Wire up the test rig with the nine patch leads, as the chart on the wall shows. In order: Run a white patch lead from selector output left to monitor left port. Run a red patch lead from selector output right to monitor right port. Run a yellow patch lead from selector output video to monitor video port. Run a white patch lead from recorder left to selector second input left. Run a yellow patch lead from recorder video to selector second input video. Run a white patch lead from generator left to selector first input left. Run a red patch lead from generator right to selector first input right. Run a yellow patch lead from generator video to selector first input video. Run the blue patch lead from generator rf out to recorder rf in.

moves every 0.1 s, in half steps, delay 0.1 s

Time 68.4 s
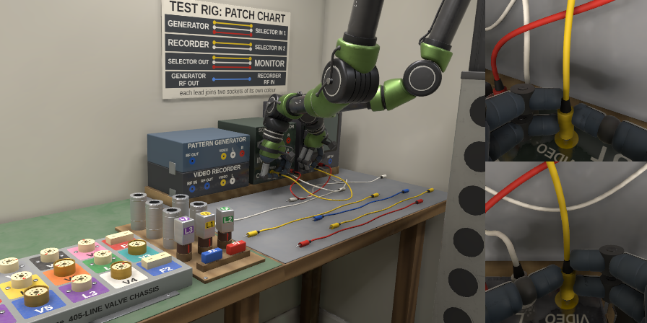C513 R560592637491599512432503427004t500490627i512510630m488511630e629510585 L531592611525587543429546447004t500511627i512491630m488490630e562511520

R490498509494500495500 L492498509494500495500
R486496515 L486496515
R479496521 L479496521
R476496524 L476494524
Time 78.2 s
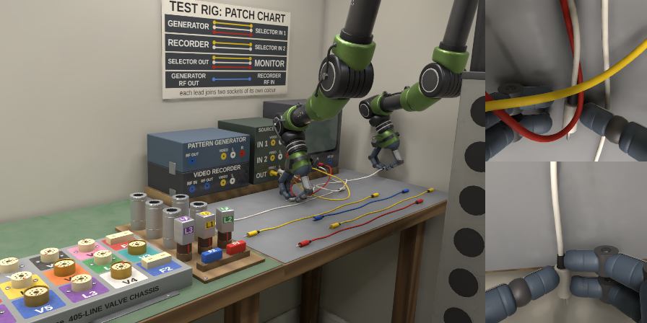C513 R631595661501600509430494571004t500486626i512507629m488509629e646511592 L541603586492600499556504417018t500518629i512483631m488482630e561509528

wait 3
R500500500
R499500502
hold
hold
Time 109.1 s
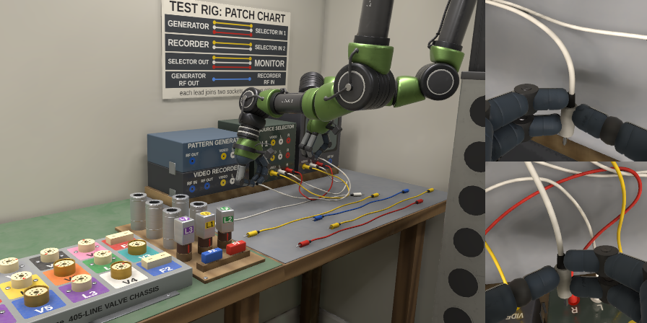C513 R553576608493600506427499432004t500486626i512507629m488509629e629510579 L510588571523594526434534433004t500513626i512493630m488490630e565513506

R426512512 L470514532
R436512511498498494500 L469514535
R457508509499500498500 L477510526
R478504505
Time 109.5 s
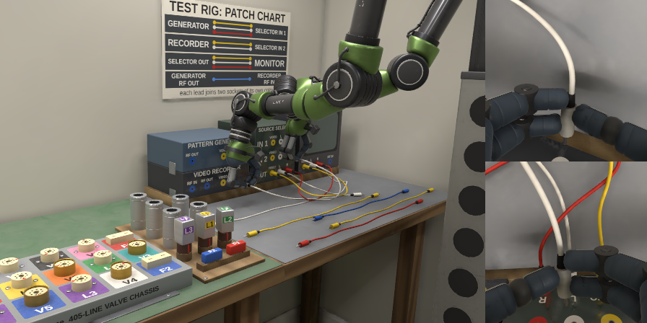C513 R542578610498600504428502431004t500486626i512507629m488509629e616506581 L505591576523594525432535435004t500513626i512493630m488490630e561512510

hold
hold
L504498499
hold
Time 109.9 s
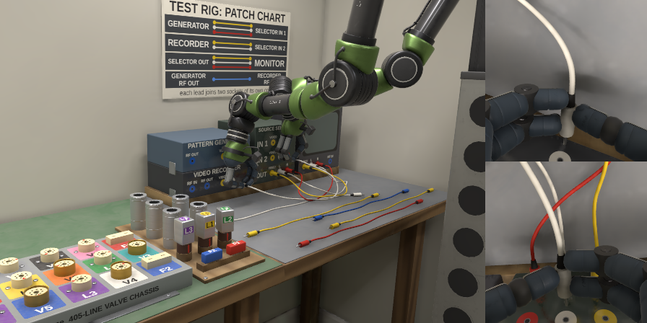C513 R541578610499600504427502431004t500486626i512507629m488509629e612504582 L504591577523594526432534435004t500513626i512493630m488490630e560512512

hold
hold
L501498504
L503498503
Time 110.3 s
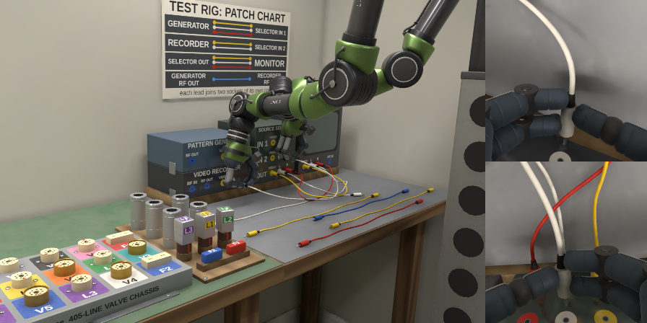C513 R541579610499600504427502431004t500486626i512507629m488509629e612504582 L504591577523594526432534435004t500513626i512493630m488490630e559512512

hold
hold
Lt500491495m500509495
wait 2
R497502509 L495498504500502500500
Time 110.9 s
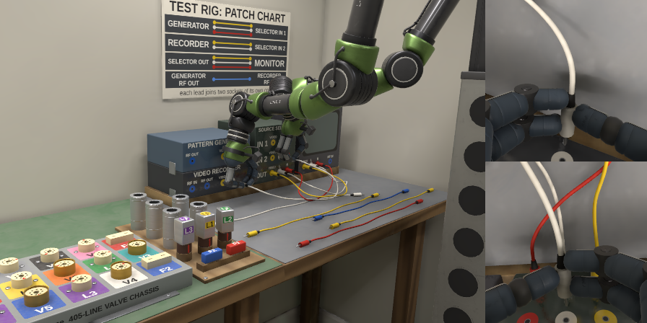C513 R541579610499600504427502431004t500486626i512507629m488509629e612504582 L504591578523594526432534435004t500513626i512493630m488491630e559512512

R491504517501500502500 L488496510500504500500
R486502521 L484496515
R487500519 L484496517500504500500
R488498514502500501500 L490498514
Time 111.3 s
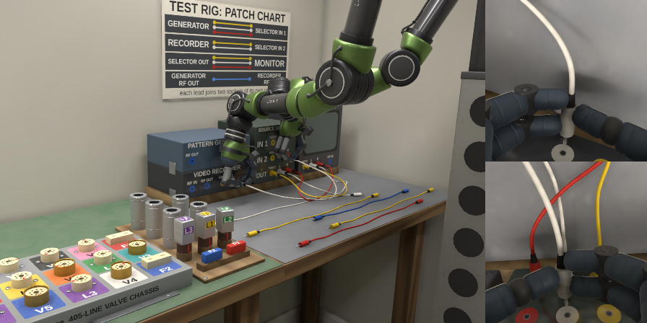C513 R538579613498600504427501431004t500486626i512507629m488509629e609503583 L502591580524594525431535436004t500513626i512493630m488491630e557511515

R493498511 L493498511
R494498508 L494498508
R494498508 L494498508
hold
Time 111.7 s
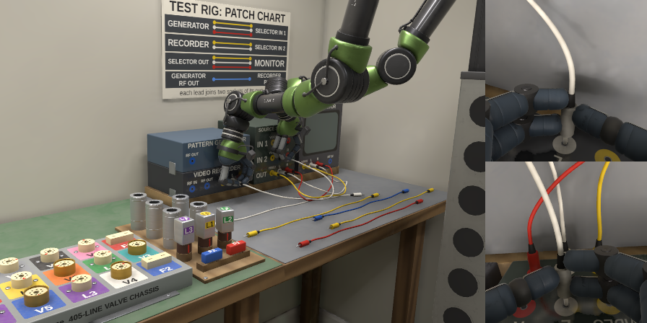C513 R537579615498600505427502431004t500486626i512507630m488509629e608502583 L500591581524594525431535437004t500513626i512493630m488491630e555510517

hold
Lt500492496m500508496
Lt500491496m500509496
Lt500491495i500510494m500509495
